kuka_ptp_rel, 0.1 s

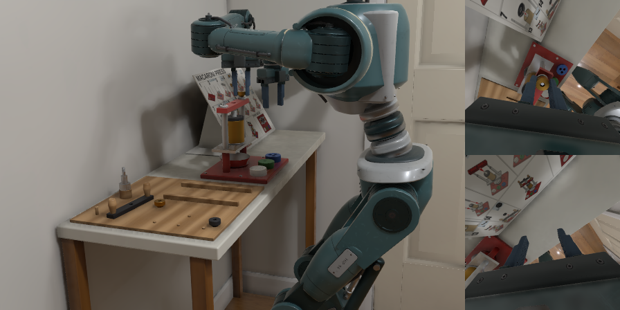R joints 104 85 -106 122 -90 87 -114, 349 -370 152, 0 0 -100, -48 -88 0, 59. L joints 95 -10 -84 77 -86 96 -167, 379 -142 225, 0 0 -100, -97 -26 0, 24. Torso joints 354. Base. Camera -170 1353 455, 35 -90 -26, -93 -36 -3

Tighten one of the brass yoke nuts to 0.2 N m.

L: PTP_REL {A1 0.10, A2 -0.02, A3 0.07, A4 -0.02, A5 0.07, A6 0.09, A7 -0.18}
L: GRIP(15.2)
